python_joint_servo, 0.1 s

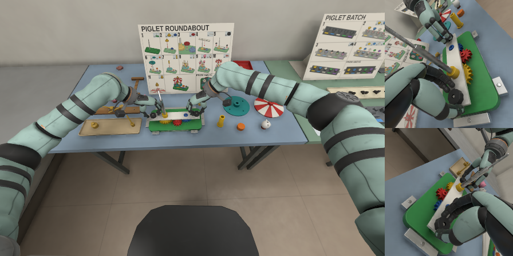R joints 82 37 -71 74 125 -65 -31, 551 -9 55, 0 1 -100, -4 100 1, 20, tips 13 23 104, 20 56 105, 6 55 105. L joints 50 53 -35 97 101 -77 -2, 540 180 54, -1 1 -100, -46 89 1, 33, tips 12 -17 105, 20 -62 105, 5 -62 105. Torso joints 193. Base. Head 1 46. Camera 170 2 518, 54 1 -84, 2 -100 0
right.servo_j([1.431, 0.648, -1.242, 1.299, 2.178, -1.134, -0.540])
right.gripper.move(0.020)
right.move_thumb(0.013, 0.023, 0.104)
right.move_index(0.020, 0.056, 0.105)
right.move_middle(0.006, 0.055, 0.105)
left.servo_j([0.881, 0.931, -0.613, 1.690, 1.765, -1.341, -0.040])
left.gripper.move(0.033)
left.move_thumb(0.012, -0.017, 0.105)
left.move_index(0.020, -0.062, 0.105)
left.move_middle(0.005, -0.062, 0.105)
torso.move(0.193)
base.move(0.000, 0.000, 0.000)
head.move(0.017, 0.803)

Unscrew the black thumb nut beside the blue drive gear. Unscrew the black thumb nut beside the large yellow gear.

right.servo_j([1.432, 0.651, -1.248, 1.308, 2.163, -1.116, -0.516])
right.gripper.move(0.005)
right.move_thumb(0.013, 0.029, 0.103)
right.move_index(0.020, 0.053, 0.105)
right.move_middle(0.005, 0.052, 0.104)
left.move_thumb(0.012, -0.016, 0.105)
